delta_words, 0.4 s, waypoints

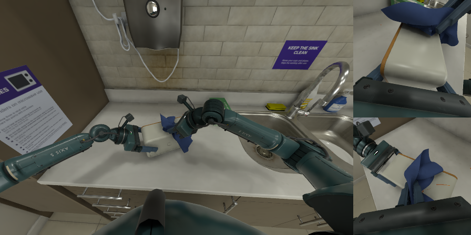R -22 361 350, -62 71 34, 46 -2 89, 9. L -115 432 351, 76 57 30, 37 0 -93, 100. Base. Head -9 40. Camera 495, 0 64 77, 100 0 0

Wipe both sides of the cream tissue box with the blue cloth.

R right 32 down 9 away 52 tipnear 1 tipright 1 close 2 L away 1 tipaway 0 close 6 B500500500 E501500
